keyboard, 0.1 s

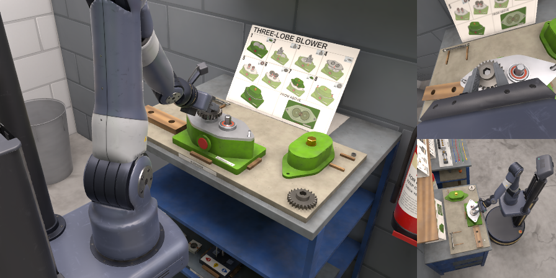R 4 530 1043, 47 57 67, 82 1 -58, 33. Base. Camera 685, 0 53 85, 100 0 0

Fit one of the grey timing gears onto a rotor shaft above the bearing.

> f2 x33
